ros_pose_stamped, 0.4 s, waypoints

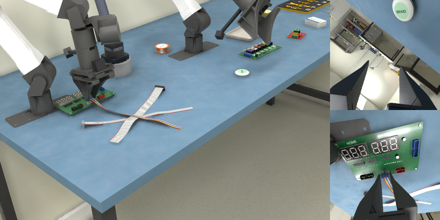R 135 -188 30, 16 1 -99, -7 100 0, 23. L 347 302 109, 89 -20 -42, -2 88 -47, 75. Camera 1094 -711 563, -67 56 -49, 66 75 -6
right_pose: {position: {x: 0.1346, y: -0.1878, z: 0.0300}, orientation: {x: -0.035, y: 0.996, z: 0.003, w: 0.078}}
right_gripper: {position: 0.0229}
left_pose: {position: {x: 0.3465, y: 0.3018, z: 0.1088}, orientation: {x: -0.135, y: 0.831, z: -0.203, w: 0.499}}
left_gripper: {position: 0.0750}

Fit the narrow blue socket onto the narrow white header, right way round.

right_pose: {position: {x: 0.1340, y: -0.1889, z: 0.0327}, orientation: {x: -0.036, y: 0.996, z: 0.000, w: 0.076}}
right_gripper: {position: 0.0323}
